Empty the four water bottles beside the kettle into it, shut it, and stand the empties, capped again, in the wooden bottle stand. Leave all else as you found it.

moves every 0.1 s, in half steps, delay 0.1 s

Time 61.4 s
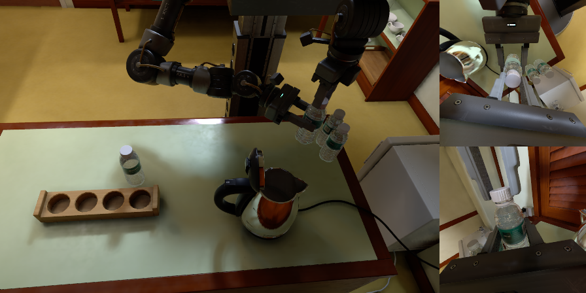C553 R575640375583509444444500417046e456645428 L572624378499600500547500588031e623537409

R498498499498518499500 L500498500501390498500e496498501
R498500499498518501500 L501500502501390498500e498502501
R498498499498516501500 L501498502500392500500e499496502
R498498499500516500500 L501498502500390500500
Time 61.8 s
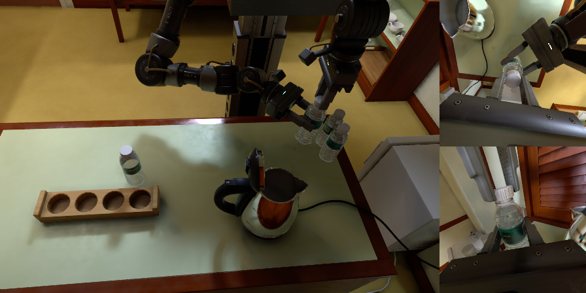C553 R575640375576509435435500424046e461651433 L572624378500600500479500598031e623537409

R498498499500518500500 L502498501502390499500e498498501
R498500499499518498500 L502500501502392499500
R498498499499518498500 L501498502499390498500e501510496
R498500499500516500500 L501500502500398500500e500500500
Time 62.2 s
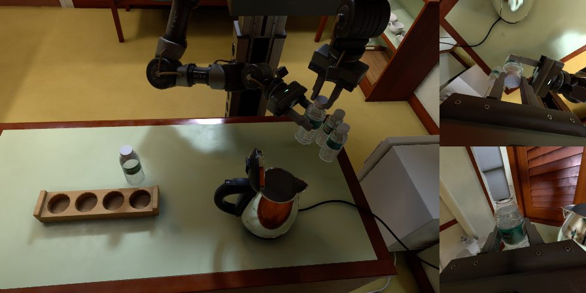C553 R574640375566509425425500434046e469657439 L572624378500600500410500544031e623539408

R498506499500510500500e523514516 L501500502502434499500
R500508500e508504506 L501498502500476500500
R500506500e501500502 L500500500500496500500
L500500500
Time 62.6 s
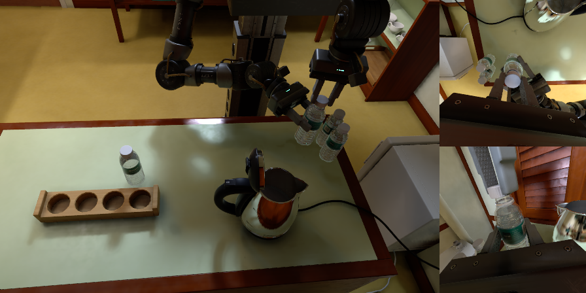C553 R574642374562509422422500437046e472659442 L572624378500600500401500516031e623538408

R501500502500500500500
R501498502
hold
hold
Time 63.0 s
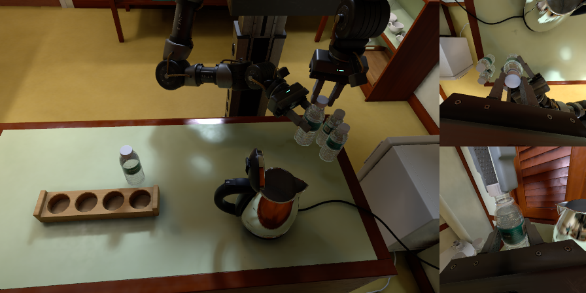C553 R574642375562509422422500437046e472660442 L572624378500600500401500516031e623538408

hold
hold
hold
hold
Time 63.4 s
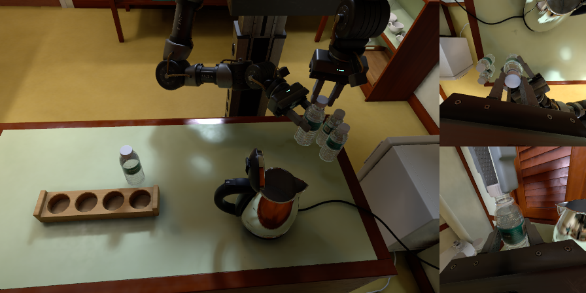C553 R574642375562509422422500437046e472659442 L572624378500600500401500516031e623538408

hold
L502488501
R500498500 L509476504500504500500
R498496492503502495500 L528466511500510500500
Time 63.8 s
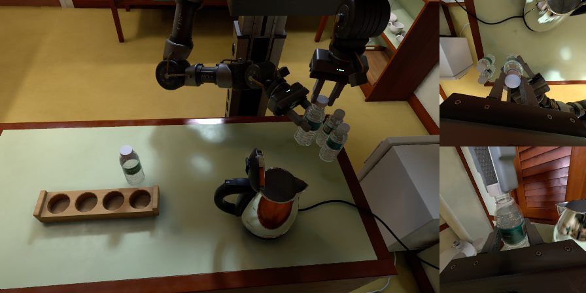C553 R574642374562509422422500437046e472659442 L572623378500600500401500516031e624537409

R497494480508502490500 L551462521500518500500e551464519
R496494464512504482500 L574466528500524500500e571462526
R492492448516506475500 L585474531500528500500e582472527
R489492439521508469500 L589480532502530499500e587478530
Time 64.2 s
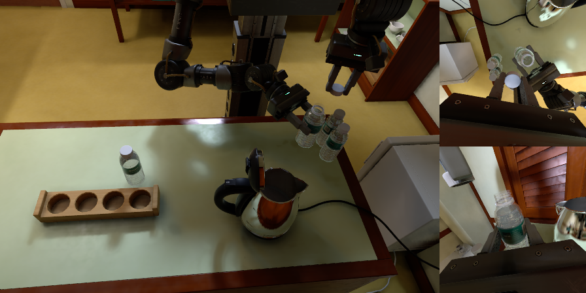C553 R573641369561508422421512440046e472658438 L584616382500600500405500530031e639530414

R488490435523508469500 L583480529502528499500e577480531
R488490435523508469500 L562486522502522499500e557486526
R486490435522508467500 L540490516500514500500
R486490435522508467500 L517496508
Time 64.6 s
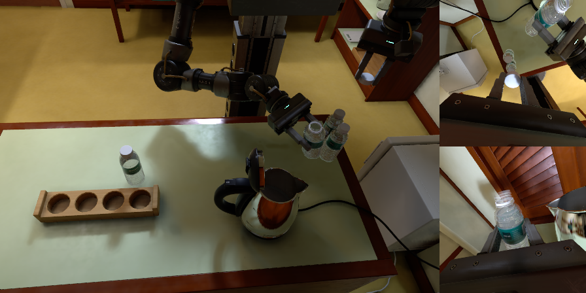C553 R571639355559507419424539448046e473654432 L600612388499600500412499547031e652527420

R487490437522506467500 L502498501499502498500
R485488446522506467500 L500498500
R485488459522504467500
R487486475520502468500
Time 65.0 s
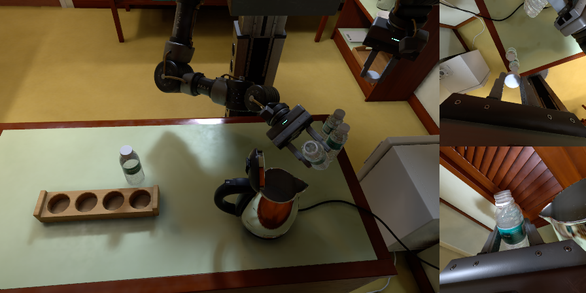C553 R568638342556507418435564460046e474652428 L601612388500600500413500549031e652526420

R488488487520502468500
R493492496520502468500
R501496502520500466500 L498500501
R505502505520500466500
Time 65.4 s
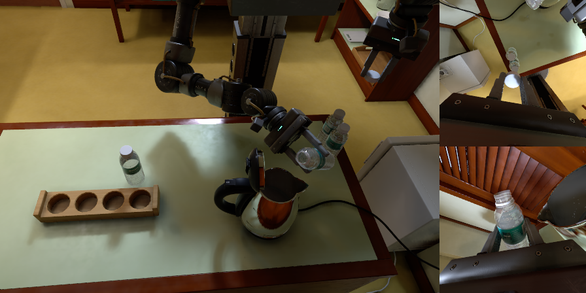C553 R566635339557505418452583472046e475653430 L601612388500600500413500549031e652526420

R508506506520500466500
R508504506520500466500
R508504506520500466500
R505500505520500466500
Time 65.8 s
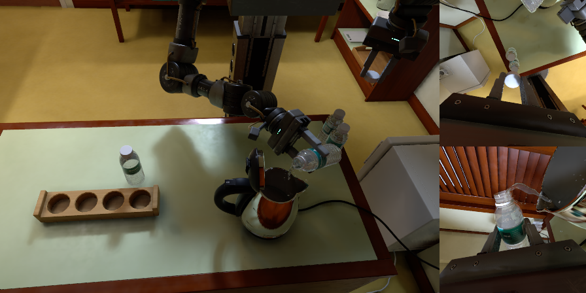C553 R568637340558502419476596485046e479656433 L601612388500600500413500549031e652526420

R505496503520500466500
R502494501520500468500
R501492502520500466500
R496488499520500466500
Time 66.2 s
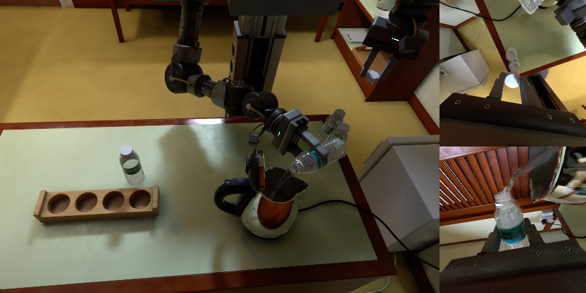C553 R569636341558499419504600502046e482659436 L601612388500600500413500549031e652526420

R493486498520500466500
R490484494520500468500
R490482492522500465500
R488480493520500466500
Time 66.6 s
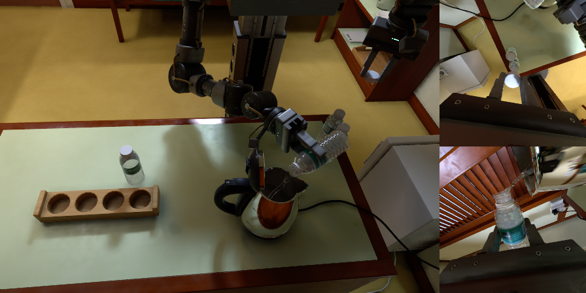C553 R567633340558497419525596515046e484660438 L601612388500600500413500549031e652526420

R486478494520500466500
R486478494518500468500
R486480494519500470500
R488488493515500477500
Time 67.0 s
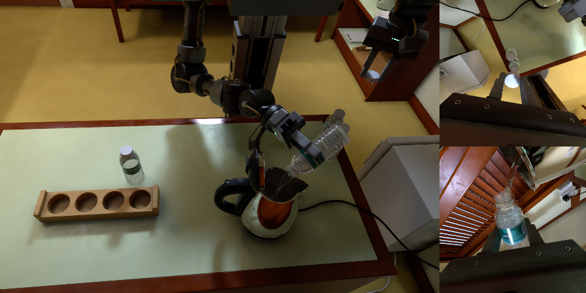C553 R564629338557495418550581530046e485660438 L601612388500600500413500549031e652526420

R493492496508500485500
hold
R500498500
R500500500500500500500
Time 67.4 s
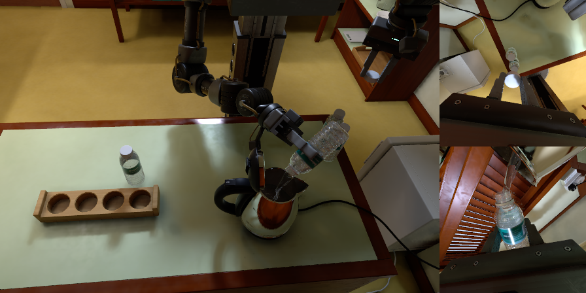C553 R563628337557494418555577533046e486660438 L601612388500600500413500549031e652526420

R500500500500500500506
hold
hold
hold
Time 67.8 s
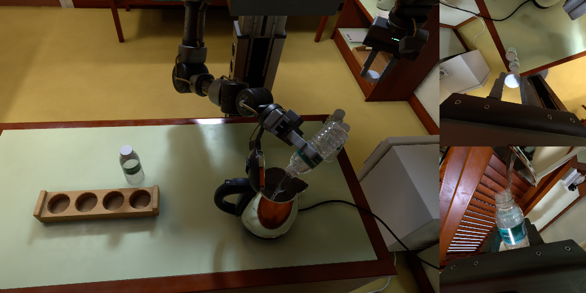C553 R563628337557494418555577533046e486660438 L601612388500600500413500549031e652526420

hold
hold
R500498500500500500506
hold
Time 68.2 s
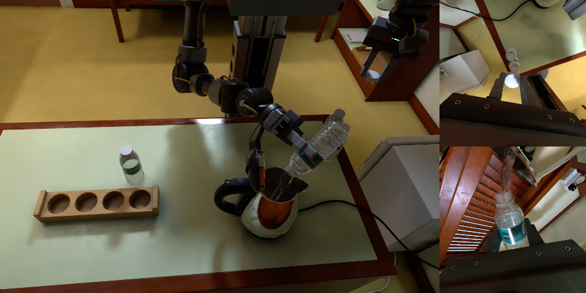C553 R563628337557494418555577533045e486660438 L601612388500600500413500549031e652526420

hold
hold
hold
hold
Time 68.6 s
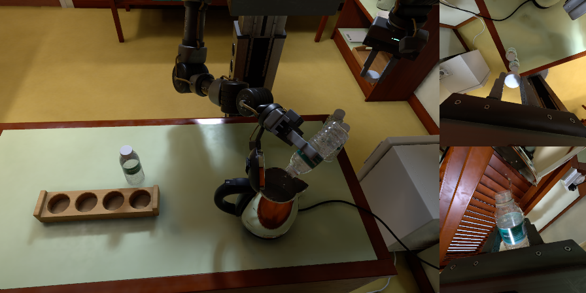C553 R563627337557494418555577533045e486660438 L601612388500600500413500549031e652526420

hold
hold
R498500501486500518500
R498500501472502541500
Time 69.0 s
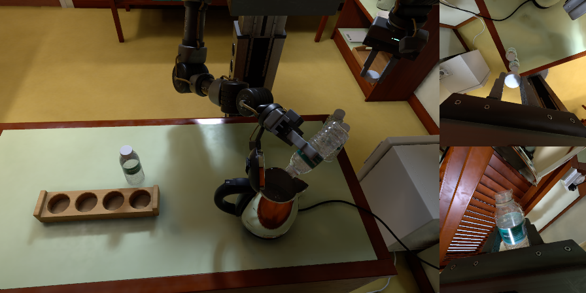C553 R563628337557494418554578532045e485660438 L601612388500600500413500549031e652526420

R500500500455504564500
R500500500445506579500
R500500500439508587500
R500498500439506587500
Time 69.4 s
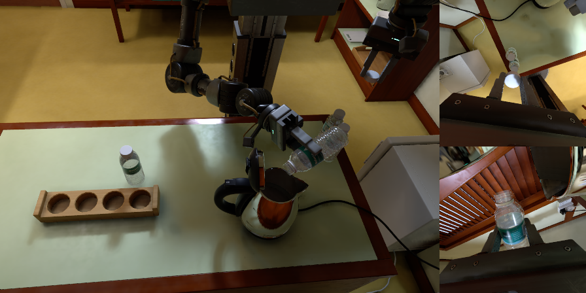C553 R563628337557494418501600493045e478656433 L601612388500600500413500549031e652526420

R500500500445506581500
R501500502451504569500
R503502510469502546500
R505506517482500526500
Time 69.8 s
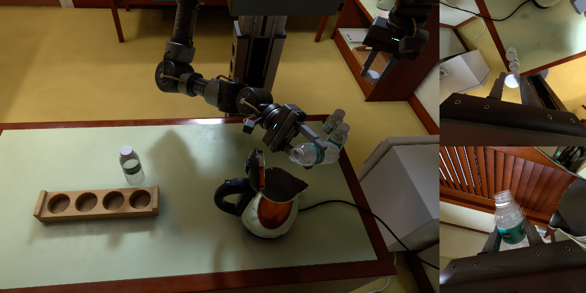C553 R563628338557494418454581463045e473652429 L601612388500600500413500549031e652526420

R511510532487498522500
R514514544485498527500
R516518552484498531500
R517520553482496534500
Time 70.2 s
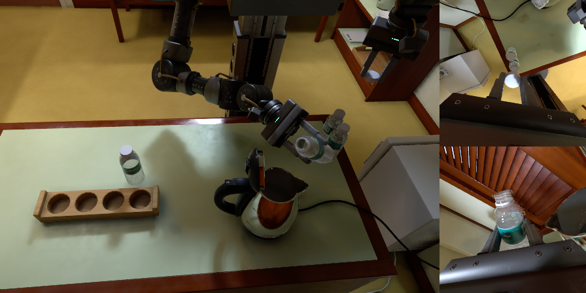C553 R565630345559496419442568455045e471654432 L601612388500600500413500549031e652526420

R517520553480496534500
R517520553480496534500
R517520553482496534500
R517520555482496534500 L498500501
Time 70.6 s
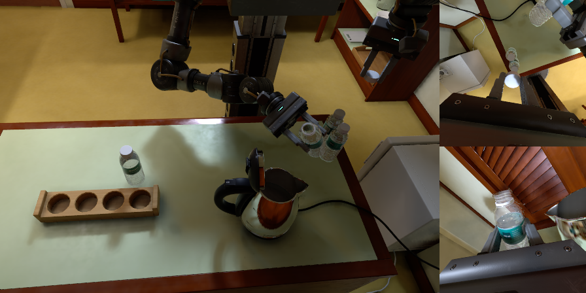C553 R569635358561501421428541445045e470656436 L601612388500600500413500549031e652526420

R517520555480496534500 L484504496500494500500
R517518553480496534500 L466510489500488500500
R516520550482498534500 L437518476500478500500
R513518546484498531500 L412526468500470500500
